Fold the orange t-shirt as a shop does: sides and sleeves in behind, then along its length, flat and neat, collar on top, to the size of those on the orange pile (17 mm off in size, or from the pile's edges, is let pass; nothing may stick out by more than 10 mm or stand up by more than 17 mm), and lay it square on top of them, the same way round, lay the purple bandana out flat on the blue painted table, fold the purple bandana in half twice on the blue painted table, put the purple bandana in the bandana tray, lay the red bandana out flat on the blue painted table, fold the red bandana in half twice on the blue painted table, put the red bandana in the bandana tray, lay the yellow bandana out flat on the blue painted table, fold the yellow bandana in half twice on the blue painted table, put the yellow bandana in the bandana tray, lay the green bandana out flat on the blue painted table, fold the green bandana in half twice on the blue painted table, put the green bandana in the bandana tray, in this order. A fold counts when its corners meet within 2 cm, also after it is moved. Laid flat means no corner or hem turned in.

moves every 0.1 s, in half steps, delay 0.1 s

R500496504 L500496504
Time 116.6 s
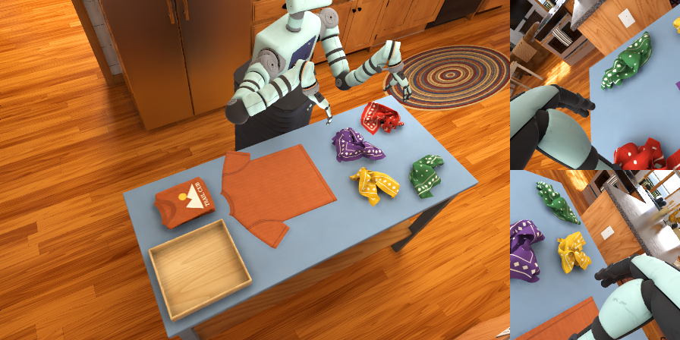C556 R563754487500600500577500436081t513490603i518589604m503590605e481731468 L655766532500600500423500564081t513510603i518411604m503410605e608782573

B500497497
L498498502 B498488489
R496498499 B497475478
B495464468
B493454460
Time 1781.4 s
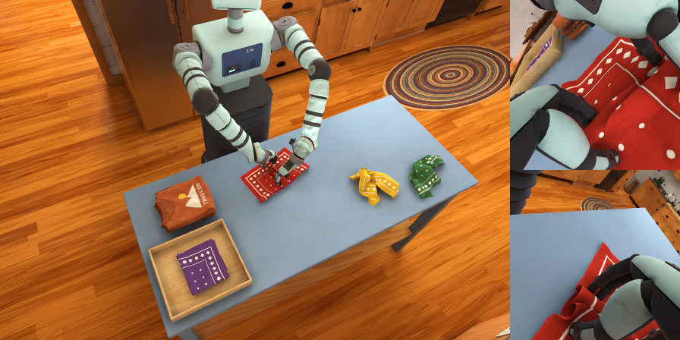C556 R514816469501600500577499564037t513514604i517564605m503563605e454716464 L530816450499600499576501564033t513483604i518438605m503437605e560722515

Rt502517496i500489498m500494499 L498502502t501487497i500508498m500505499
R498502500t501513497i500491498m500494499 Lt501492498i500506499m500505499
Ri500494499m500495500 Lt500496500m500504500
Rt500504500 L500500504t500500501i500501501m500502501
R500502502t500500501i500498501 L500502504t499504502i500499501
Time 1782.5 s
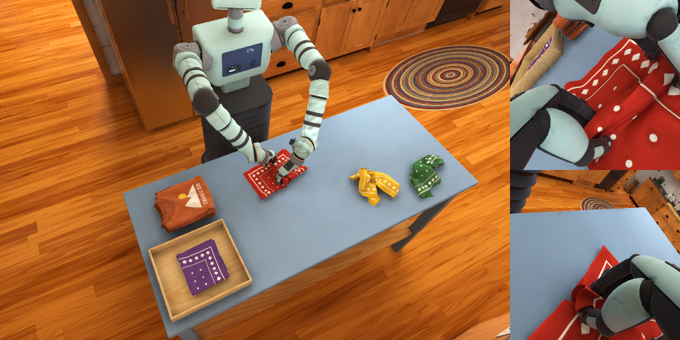C556 R514816469501600500577499564007t513531603i518550604m503553604e454716464 L530817450499600499576502565007t513468602i518449604m503447604e560723515

L500504504t499507502i500498502
Rt500495502 Lt500502501i500497501
Rt500495502i500504502 L500506502t500497500i500500501m500501500
Rt500494502 L500506502t501493498i500502499
R498504500t500497501i500502501m500499500 L500504502t501493498i500503499m500502499
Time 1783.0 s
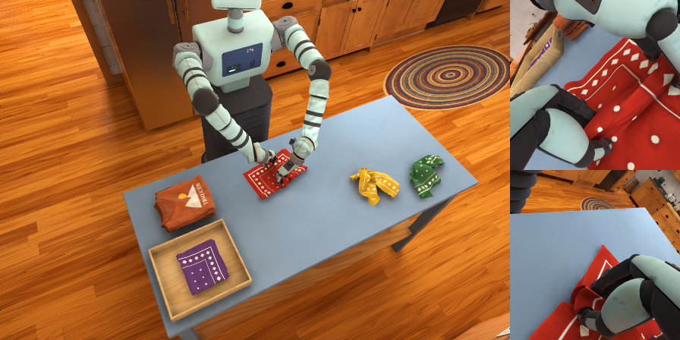C556 R514816469501600500577499564010t513529603i517551604m503553605e454716464 L530817450499600499576502565010t513470603i517449604m503447604e560723515

R498504500t500502500i500499500 Lt501489497i500506498m500504499
Rt501508498i500496499m500497499 Lt501491497i500506498
Rt501514495i500492497m500495498 Lt501490496i500506498m500504499
R500502502t502516494i500490496m500494498 L500504504t501490496i499507498
Li499508498m500503499
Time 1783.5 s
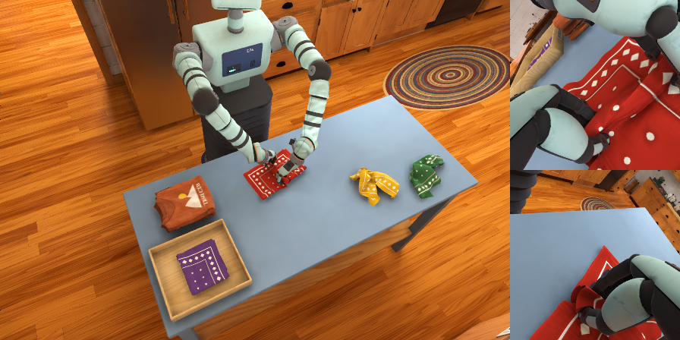C556 R514816469501600500577499564005t513532603i517549604m503551604e454716464 L530817450499600499576502565002t514464602i518450604m503450604e560723515

R498502500 Lt501489496
L500502502
Rt502512495i499491497 Li500509497m500503499
R500504502 Lt501488495
Rm500496499 Lm500504499
Rt502513495
hold
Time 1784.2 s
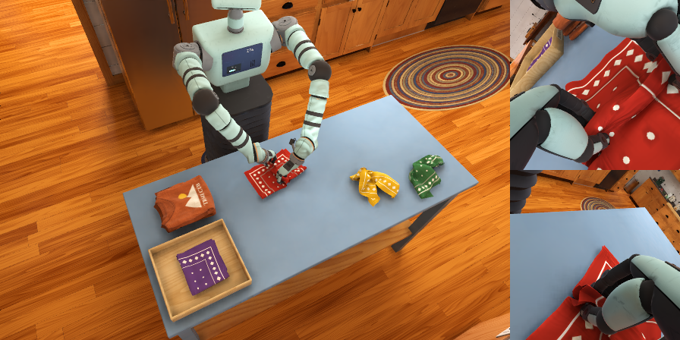C556 R514816469501600500577499564002t512534602i517548604m503549604e454716464 L530817450499600499576501565000t514464602i517451604m503451604e560723515

hold
Ri500491497
hold
R498502500
Rm501495498
Ri499490496
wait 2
R500500502t502515494 L500498502t501487494i500510496
R500494502 L500494502
R498486502 L500486502500502498500t501486494
R498478502i499489496 L500476504
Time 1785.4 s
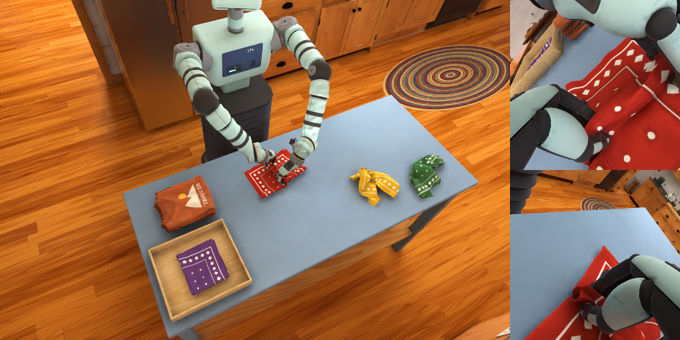C556 R514816469500600500577499564001t513534603i518548604m504549604e454716464 L530816450499600499576501564000t514464602i518451604m503452604e560722515

R499474504500502500500m500495498 L499472504m501504498
R499472504 L499470504502502500500
R500470502502500500500t502516493 L500470504m501504499
R502470504m500494498 L500468504
R505468505 L502466504502500498500
